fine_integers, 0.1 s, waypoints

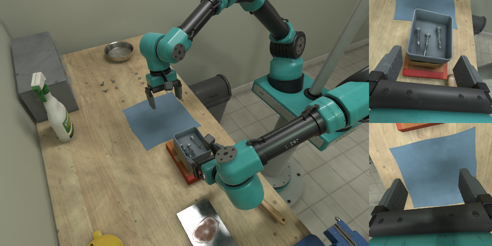R 732 -130 136, 1 29 -96, 100 -2 1, 94. L 736 130 116, -4 -87 -49, -100 4 0, 94. Camera 1002 437 732, -35 -56 -76, -86 51 2
73187,-13028,13587,-20851,-20468,-3167,9373,73636,13011,11630,15389,-16046,8899,9364

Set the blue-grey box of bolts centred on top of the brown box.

73256,-13004,13626,-20858,-20470,-3144,9373,73940,17475,14630,15382,-16032,8911,9364
